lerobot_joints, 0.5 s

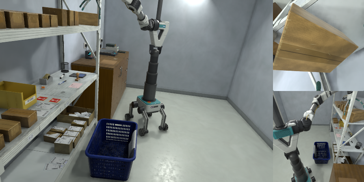R joints 122 40 50 70 -105 -90 -26, -4 -835 1375, -17 -36 -92, -7 -92 37, 175, tips 0 -124 183, 107 62 182, -107 62 182. Torso joints 442. Base. Camera 1876 -1318 1355, -80 48 -35, 47 87 10
{"j1.pos": 122.5, "j2.pos": 40.2, "j3.pos": 50.0, "j4.pos": 69.7, "j5.pos": -105.2, "j6.pos": -90.4, "j7.pos": -25.6, "grip.pos": 100, "thumb_x.pos": 0.0, "thumb_y.pos": -124.4, "thumb_z.pos": 182.8, "index_x.pos": 107.4, "index_y.pos": 62.3, "index_z.pos": 182.2, "middle_x.pos": -107.4, "middle_y.pos": 62.3, "middle_z.pos": 182.2, "t1.pos": 442.1, "forward.pos": 0.0, "left.pos": 0.0, "turn_left.pos": 0.0}

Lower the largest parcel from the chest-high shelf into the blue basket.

{"j1.pos": 116.6, "j2.pos": 44.0, "j3.pos": 55.1, "j4.pos": 70.9, "j5.pos": -104.0, "j6.pos": -85.8, "j7.pos": -26.9, "grip.pos": 100, "thumb_x.pos": 0.0, "thumb_y.pos": -124.8, "thumb_z.pos": 182.5, "index_x.pos": 107.4, "index_y.pos": 62.4, "index_z.pos": 182.1, "middle_x.pos": -107.5, "middle_y.pos": 62.4, "middle_z.pos": 182.1, "t1.pos": 442.1, "forward.pos": 0.0, "left.pos": -0.1, "turn_left.pos": 0.0}
